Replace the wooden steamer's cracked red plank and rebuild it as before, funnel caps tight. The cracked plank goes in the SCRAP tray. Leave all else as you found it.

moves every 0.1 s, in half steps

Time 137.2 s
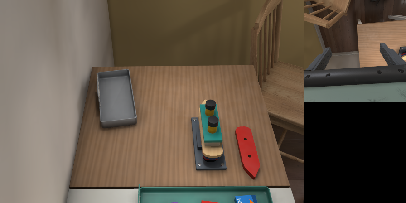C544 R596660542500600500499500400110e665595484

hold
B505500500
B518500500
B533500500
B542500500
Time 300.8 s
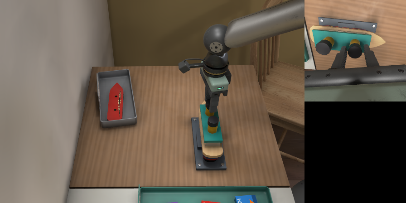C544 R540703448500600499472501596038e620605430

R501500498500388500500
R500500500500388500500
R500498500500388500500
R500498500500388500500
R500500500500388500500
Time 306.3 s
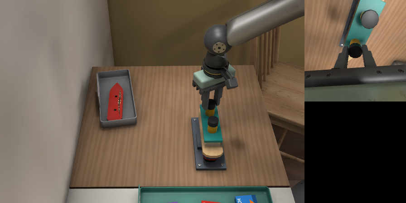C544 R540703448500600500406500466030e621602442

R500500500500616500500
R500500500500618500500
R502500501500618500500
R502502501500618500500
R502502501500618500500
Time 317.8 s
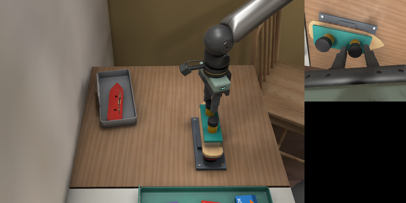C544 R540703448500600500471500596038e618610480

hold
hold
hold
R500500500500514500462
R500500500500532500500
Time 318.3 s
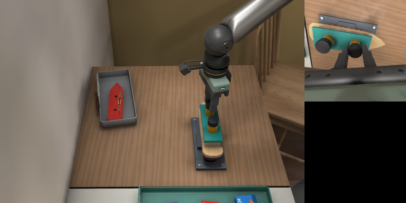C544 R540703448500600500478500598030e618610479

R500500500500566500500
R500500500500598500500
R500500500500610500500
R500500500500612500500
R500500500500612500500
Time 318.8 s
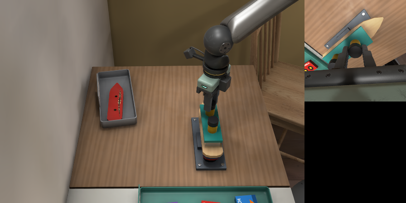C544 R540703448500600500566500575029e619606472

R500500500500614500500
R500500500500614500500
R500500500500612500500
R500500500500612500500
R500500500500612500500
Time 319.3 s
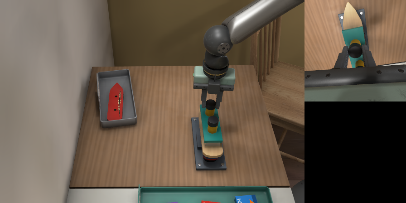C544 R540703448500600500598500478029e620604463

R500500500500614500500
R500500500500614500500
R500500500500614500500
R500500500500612500500
R500500500500612500500
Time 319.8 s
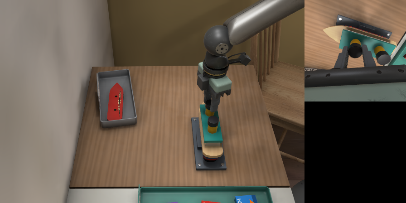C544 R540703448500600500537500407029e620602454

R500500500500614500500
R500500500500614500500
R500500500500612500500
R500500500500612500500e498500480
R500500500500614500500
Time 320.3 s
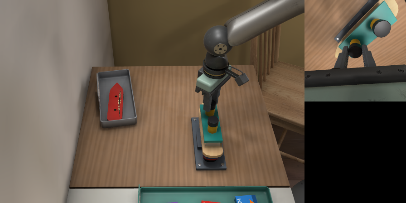C544 R540704448500600500428500431029e620602447

R500500500500614500500
R500500500500614500500
R500500500500612500500
R500500500500612500500
R500500500500614500500
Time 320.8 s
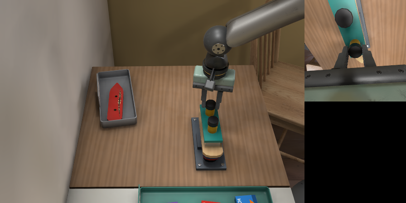C544 R540704448500600500405500530029e620603440

R500500500500614500500
R500500500500614500500
R500500500500614500500
R502500501500616500500
R502500501500608500500
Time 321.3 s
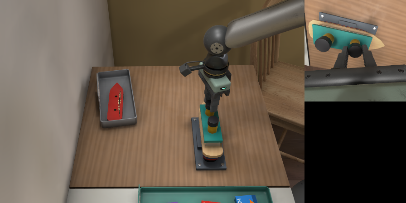C544 R541703448500600500480500598031e620605431

R500500500500568500500
hold
hold
R500500500500504500500
hold
R500500500500504500521
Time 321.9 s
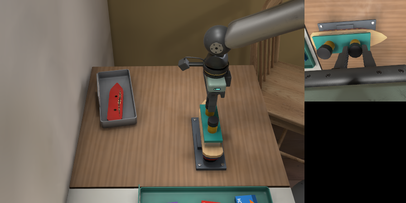C544 R541703448500600500498500600030e620606429

hold
hold
hold
R500498500
R500478500
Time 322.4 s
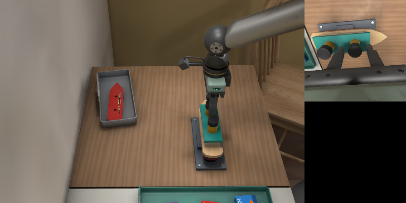C544 R541703448500600500500500600050e620606429

R500452500
R500426500
R500412500
R500422500
R500444500
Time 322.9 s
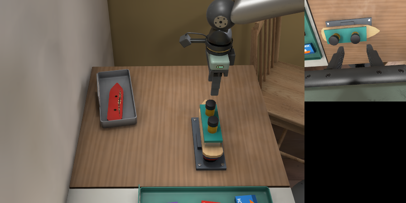C544 R541683448500600500500500600050e626601430

R500472500
hold
hold
hold
hold
